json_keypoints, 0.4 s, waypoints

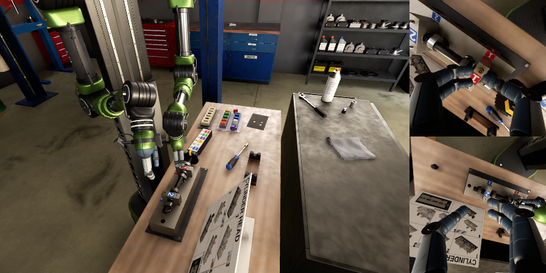R 448 -221 1109, 0 0 -100, -82 57 0, 35, tips 0 -27 146, 12 25 147, -12 25 147. L 341 -51 928, 23 -15 -96, -81 52 -28, 14, tips 0 16 129, 12 -15 131, -12 -14 131. Base. Camera 907 -402 1599, -59 52 -62, 68 73 -2
{"right": {"points": [447.7, -221.5, 1229.4, 469.9, -236.8, 1109.4, 425.2, -205.6, 1109.5], "thumb": [0.0, -26.6, 145.6], "index": [11.5, 25.1, 146.7], "middle": [-11.5, 25.0, 146.7]}, "left": {"points": [313.0, -33.1, 1043.8, 326.9, -42.3, 923.8, 354.4, -60.0, 933.1], "thumb": [0.0, 16.2, 129.3], "index": [11.5, -15.3, 131.0], "middle": [-11.5, -14.5, 130.5]}, "base": [0.0, 0.0, 0.000]}

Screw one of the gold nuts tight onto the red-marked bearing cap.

{"right": {"points": [447.7, -221.5, 1229.4, 470.1, -236.8, 1109.4, 425.2, -205.5, 1109.5], "thumb": [0.0, -27.1, 145.8], "index": [11.5, 25.2, 146.6], "middle": [-11.5, 25.1, 146.6]}, "left": {"points": [304.7, -61.4, 1044.0, 319.0, -54.9, 923.9, 348.9, -41.3, 933.0], "thumb": [0.0, 15.6, 129.6], "index": [11.5, -15.8, 131.0], "middle": [-11.5, -14.6, 130.0]}, "base": [0.0, -0.1, 0.000]}
